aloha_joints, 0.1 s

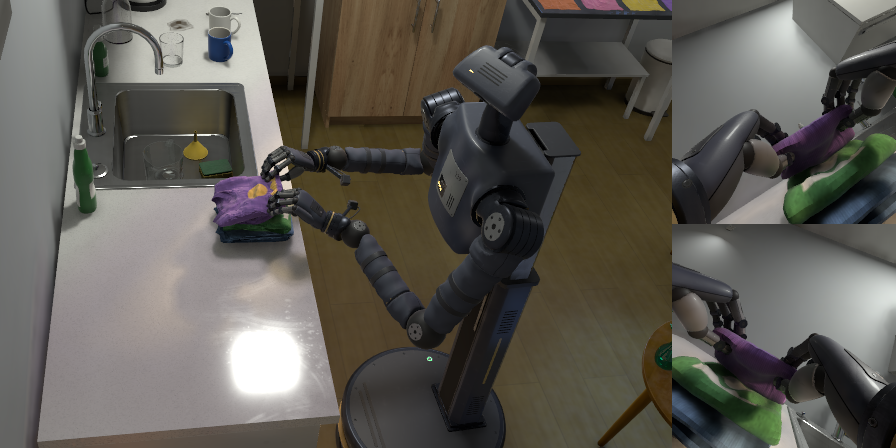R joints -20 27 12 117 -47 18 80, 497 -283 109, 85 32 -41, 39 14 91, 4, tips 16 38 123, 21 57 126, 5 56 126, -12 50 122, -28 52 109. L joints 23 3 -67 97 -72 -42 85, 502 -178 110, 81 -42 -41, -37 18 -91, 4, tips 17 -38 124, 22 -58 126, 4 -56 126, -13 -50 122, -27 -51 109. Torso joints 754. Base. Camera 841 1321 1434, -24 -71 -66, -97 23 11
[0.394, 0.047, -1.171, 1.701, -1.258, -0.741, 1.476, 0.04, 0.017, -0.038, 0.124, 0.022, -0.058, 0.126, 0.004, -0.056, 0.126, -0.013, -0.050, 0.122, -0.027, -0.051, 0.109, -0.355, 0.477, 0.203, 2.044, -0.813, 0.311, 1.396, 0.04, 0.016, 0.038, 0.123, 0.021, 0.057, 0.126, 0.005, 0.056, 0.126, -0.012, 0.050, 0.122, -0.028, 0.052, 0.109, 0.754, 0.000, 0.000, 0.000]

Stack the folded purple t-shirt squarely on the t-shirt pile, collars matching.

[0.373, 0.050, -1.175, 1.726, -1.186, -0.755, 1.398, 0.00, 0.017, -0.059, 0.115, 0.020, -0.044, 0.120, 0.004, -0.049, 0.122, -0.012, -0.050, 0.122, -0.027, -0.051, 0.109, -0.398, 0.524, 0.194, 2.061, -0.816, 0.280, 1.421, 0.00, 0.018, 0.057, 0.116, 0.020, 0.043, 0.120, 0.005, 0.048, 0.123, -0.012, 0.050, 0.121, -0.027, 0.052, 0.109, 0.754, 0.000, 0.000, 0.000]
